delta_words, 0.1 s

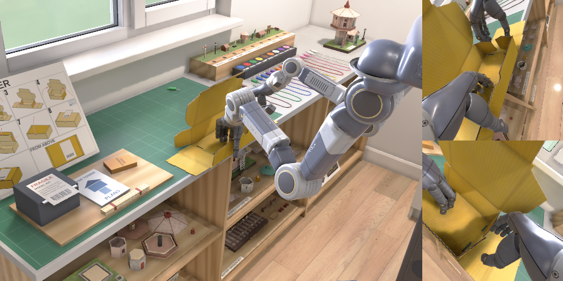R 187 773 1510, -9 99 -14, -93 -3 36, 53, tips 15 12 125, 20 80 125, 4 81 126, -13 81 122, -28 84 109. L 118 794 1338, 0 100 -5, 15 -5 -99, 91, tips 15 7 124, 21 -96 125, 4 -102 124, -12 -90 122, -27 -91 108. Base. Camera 1572, 3 50 86, 100 -6 0

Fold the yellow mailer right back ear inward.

R left 24 near 24 tipaway 6 cw 3 tipleft 4 open 1t500500500i500501500r500500500l500500500 L right 2 down 12 near 5 tipnear 3 tipright 1 close 4t500499501i500503500m500504502r500500500l500499500 B500500500
